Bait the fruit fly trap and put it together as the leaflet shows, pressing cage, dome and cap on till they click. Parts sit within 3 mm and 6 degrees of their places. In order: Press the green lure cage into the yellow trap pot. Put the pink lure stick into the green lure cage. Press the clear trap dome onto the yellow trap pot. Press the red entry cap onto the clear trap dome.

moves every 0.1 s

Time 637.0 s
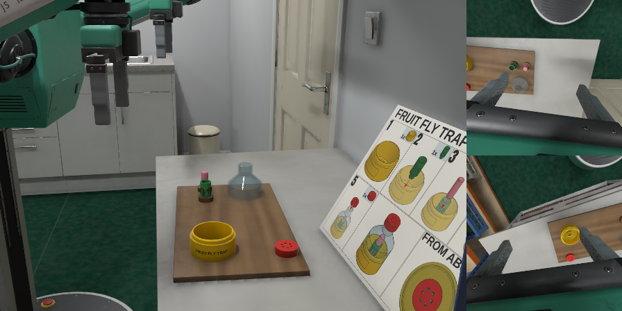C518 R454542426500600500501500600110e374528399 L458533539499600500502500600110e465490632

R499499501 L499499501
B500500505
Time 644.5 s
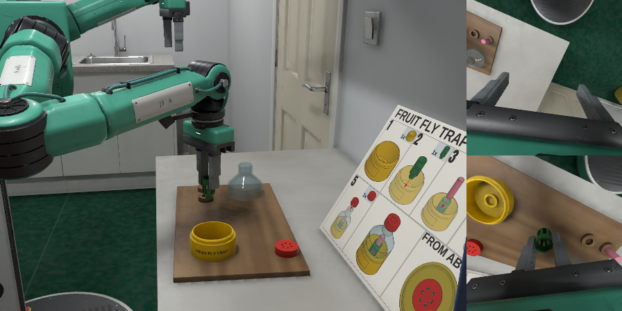C518 R488591476501600501435500576025e419548415 L459533577499600500466499594110e433490667

R504490449e474528501
R503492449e479512499
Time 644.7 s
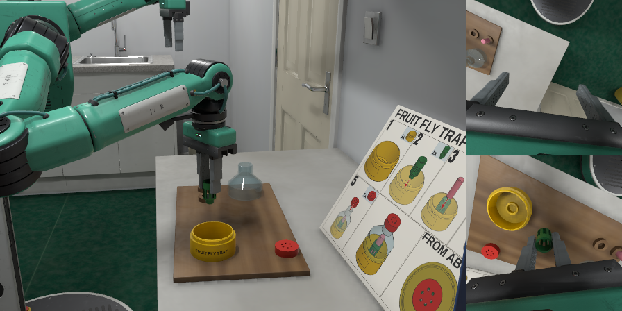C518 R489590465501600501435500576025e413555415 L459533577499600500466500594110e433490667

R504494451e482501497
R503498457e486498497
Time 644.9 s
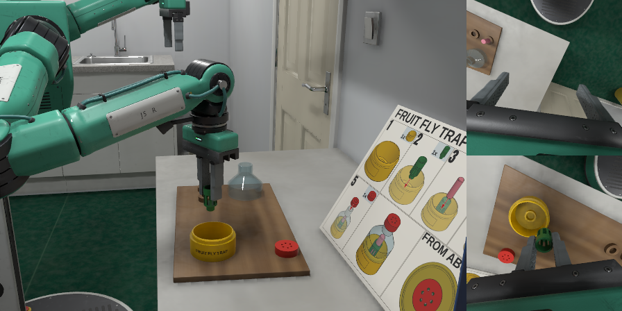C518 R489589456500600501435500576025e408556415 L459533577499600500466499594110e433490667

R502503469e491501499
R501506481e495502500
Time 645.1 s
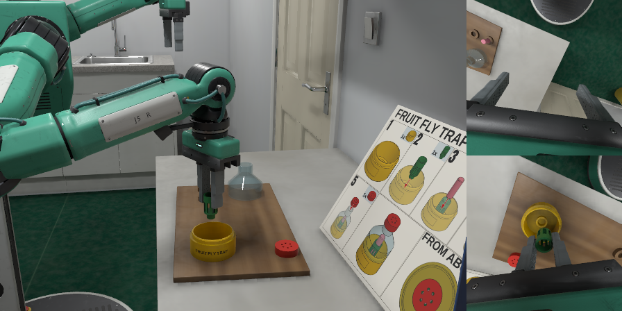C518 R490590450500600501435500576025e406557414 L459533577499600500466499594110e433490667

R501504492e499500500
Re502499500
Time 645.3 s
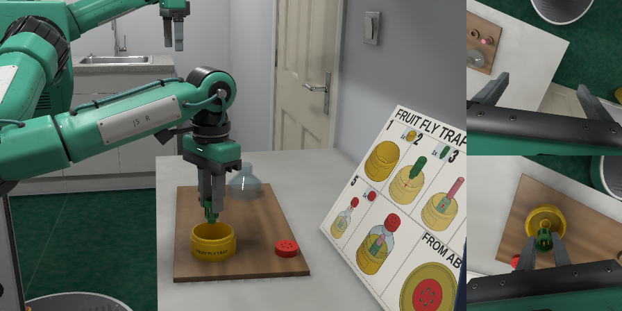C518 R490591449501600500435500576025e405557414 L459533577499600500466499594110e433490667

hold
hold
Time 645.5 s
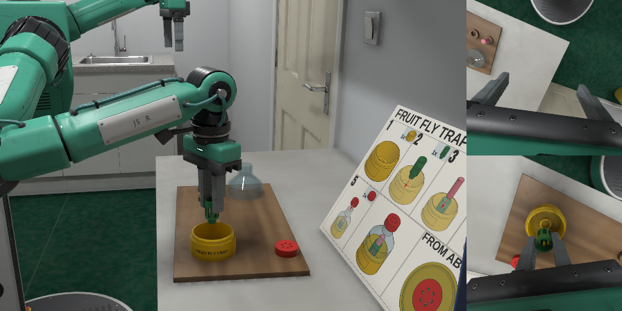C518 R490591449501600500435500576025e405557414 L459533577499600500466499594110e433490667

R498508501500500501500
R499517502
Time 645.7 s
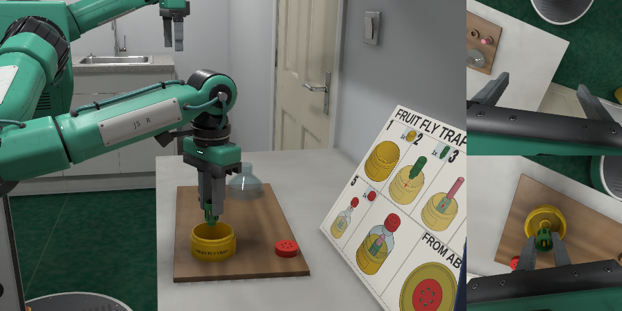C518 R490594449499600500435500576025e405557414 L459533577499600500466499594110e433490667

R499522503
R499522503
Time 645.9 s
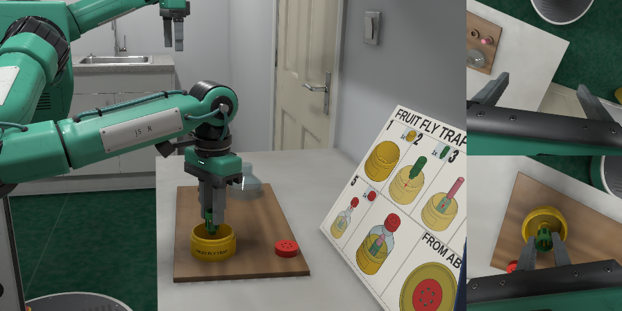C518 R490599449499600500435500576025e405558414 L459533577499600500466499594110e433490667

R499517502
R499511501
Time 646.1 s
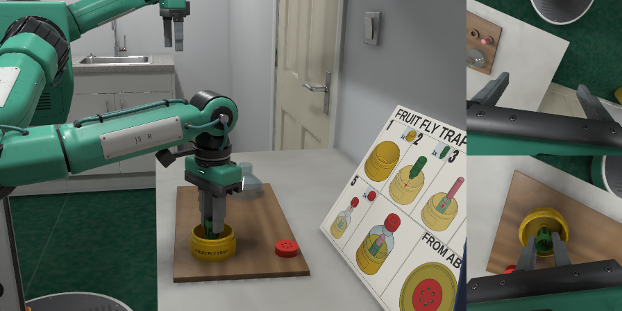C518 R491602450499600500435500576025e404558415 L459533577499600500466499594110e433490667

R499507501
R499506501
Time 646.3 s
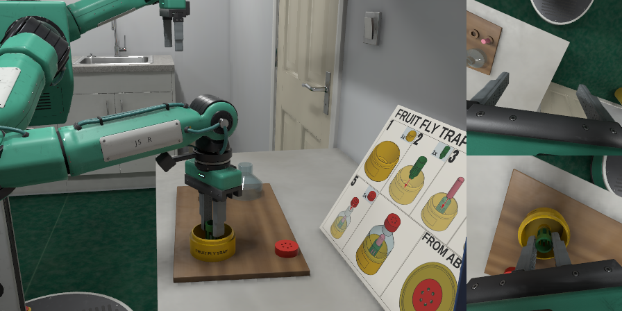C518 R490604450499600500435500576025e404559415 L459533577499600500466499594110e433490667

R499503501
hold
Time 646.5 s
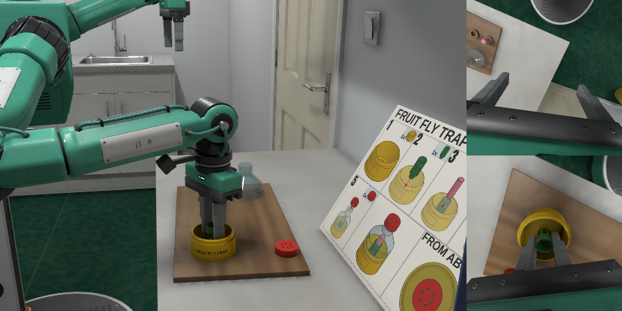C518 R491605450500600500435500576025e404559415 L459533577499600500466499594110e433490667

hold
R498503500
R499507500
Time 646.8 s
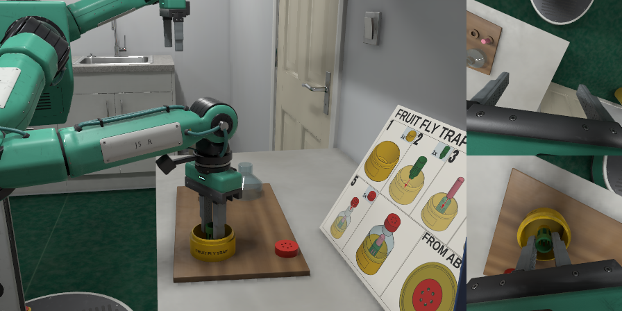C518 R491605450500600500435500576025e404559415 L459533577499600500466499594110e433490667

R499509500
R499512500
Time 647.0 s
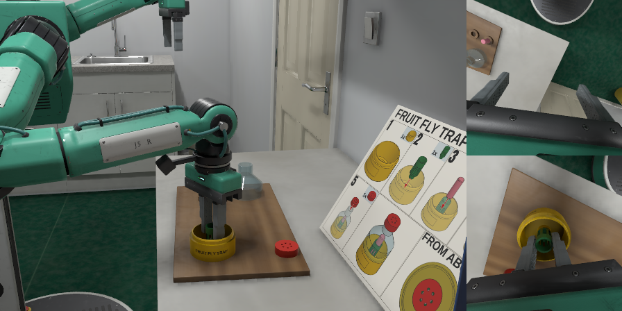C518 R491605450500600500435500576025e404559415 L459533578499600500466500594110e433490667

hold
hold
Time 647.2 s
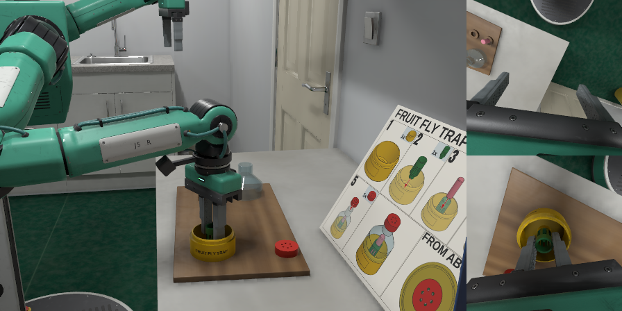C518 R491606450500600500435500576025e404559415 L459533577499600500466500594110e433490667

R498505500
R498501500
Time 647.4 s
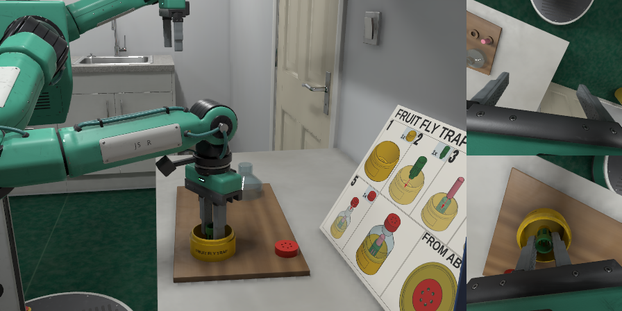C518 R491606450500600500435500576025e404559415 L459533577499600500466499594110e433490666

R498497500
R498494501
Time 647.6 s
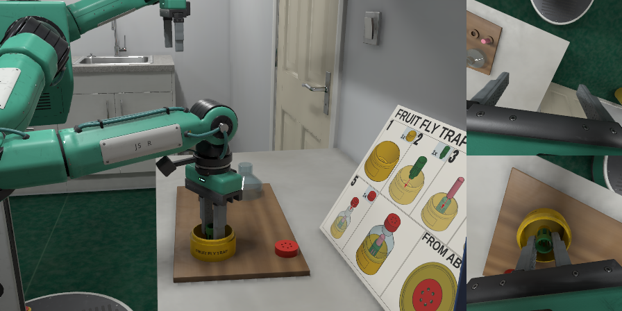C518 R491606450500600500435500576025e404559415 L459533577499600500466499594110e433490666

R498494501
hold
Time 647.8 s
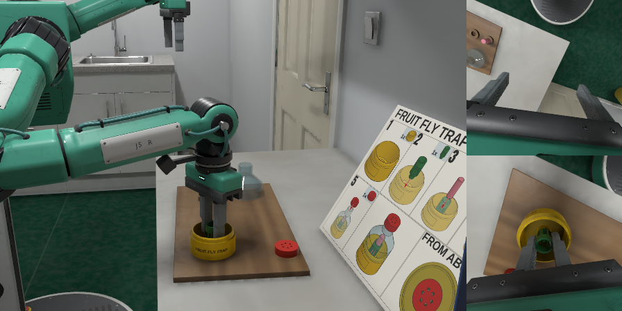C518 R491605450500600500435500576025e404559415 L459533577499600500466499594110e433490667

hold
hold
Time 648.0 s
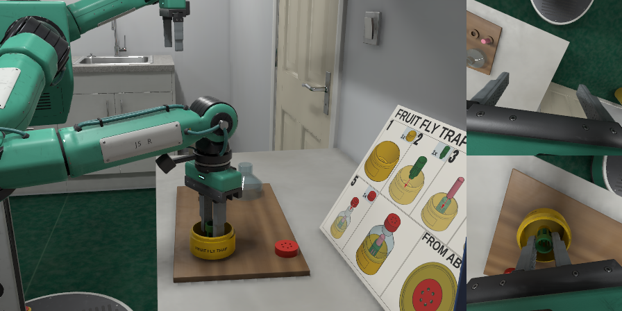C518 R491605450500600500435500576025e404559415 L459533577499600500466499594110e433490667

R499501500
R499503501500500500513
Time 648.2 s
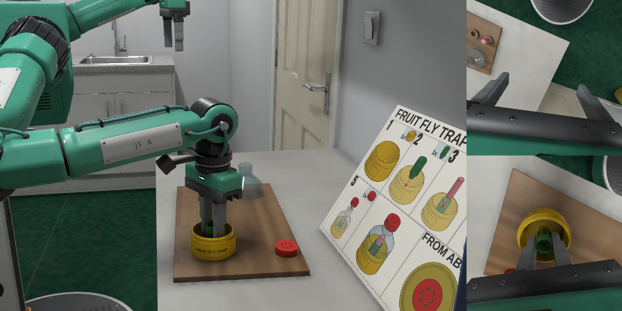C518 R491605450500600500435500576025e404559415 L459533577499600500466499594110e433490667

hold
hold
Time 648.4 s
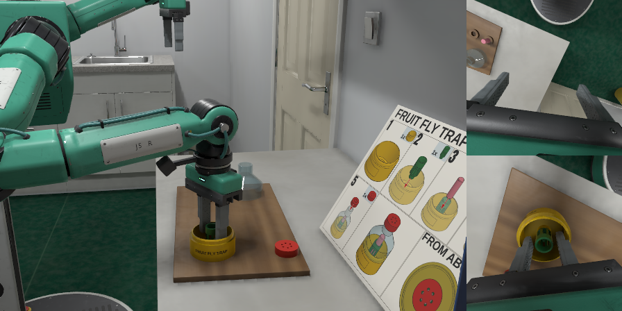C518 R491606450499600500435500576038e404559415 L459533577499600500466499594110e433490667

R498499500
hold
hold
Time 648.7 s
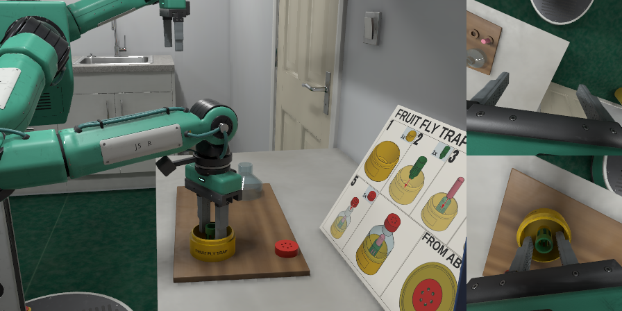C518 R490606450499600500435500576038e404559415 L459533577499600500466499594110e433490667

hold
R499491501
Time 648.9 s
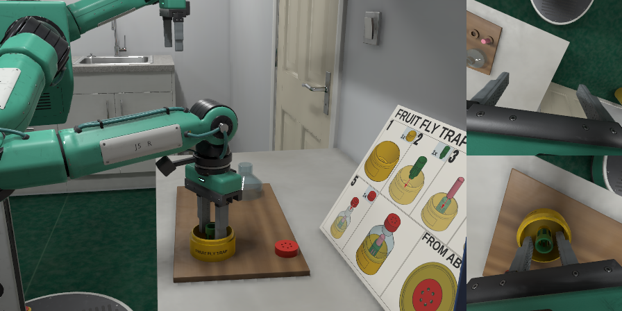C518 R490606450499600500435499576038e404559415 L459533577499600500466499594110e433490667

R499482503
R498477514
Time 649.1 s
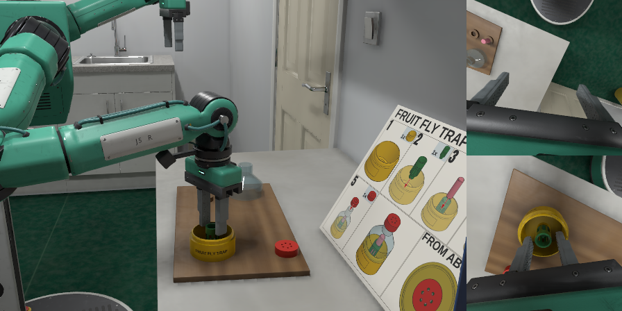C518 R490601451500600500435500576038e404559415 L459533577499600500466499594110e433490667

R496478527500500500503e514487498
R495483540
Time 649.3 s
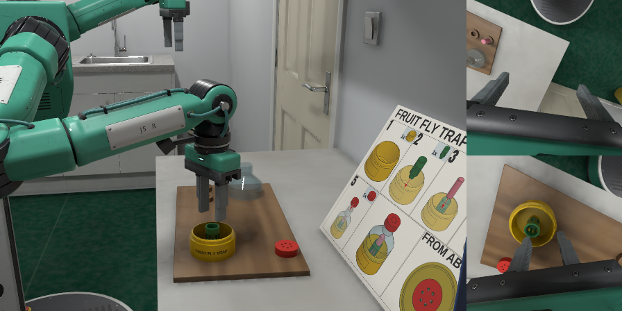C518 R490597457500600500435500576041e407557414 L459533577499600500466499594110e433490667

R493490548
R493494552
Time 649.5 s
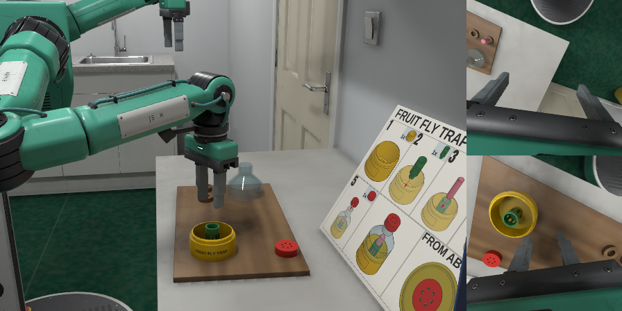C518 R489596468499600500435500576041e411553414 L459533577499600500466499594110e433490667

R493495553
R493494554
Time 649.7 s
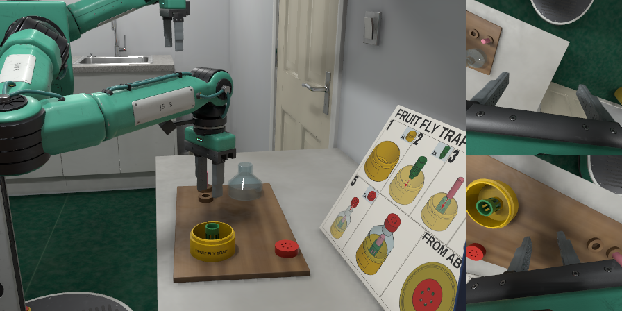C518 R487595479499600499435500576041e418547414 L459533577499600500466499594110e433490667

R493494553
R493494553501500499500
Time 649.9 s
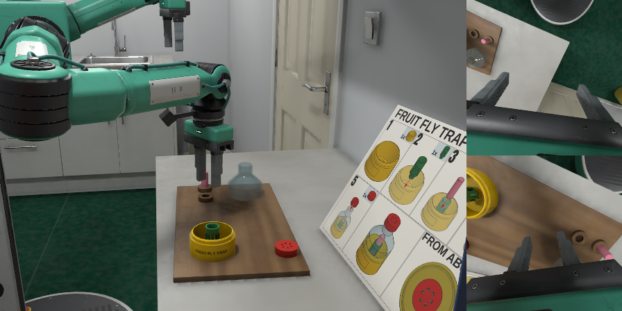C518 R486594489499600499436500576041e428534415 L459533577499600500466499594110e433490667

R492494553e551420526
R492494553e551432536
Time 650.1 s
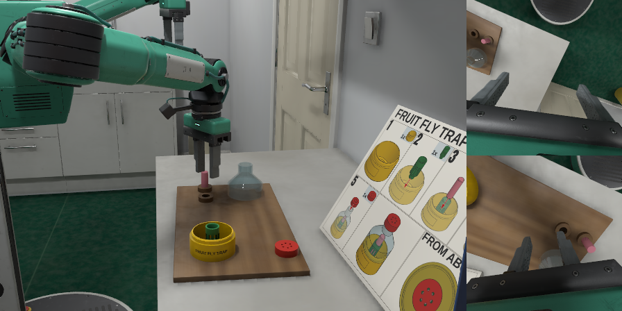C518 R485593500500600499436501577041e438517420 L459533577499600500466499594110e433490667

R492496553
R493498550502499500500
